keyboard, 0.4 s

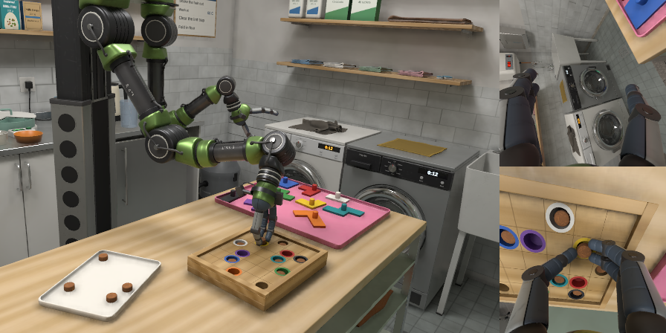R 66 496 1007, 0 100 0, 41 0 91, 16, tips 0 -17 145, 12 17 146, -12 16 146. L 89 354 1720, 90 44 3, -44 90 -1, 126, tips 0 75 145, 12 -74 147, -12 -74 147. Base. Camera 548, 2 29 96, 100 -7 0

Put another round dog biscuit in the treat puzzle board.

R> a2 r10 z8 thumb 0 -3 0 index 0 2 0 middle 0 3 0
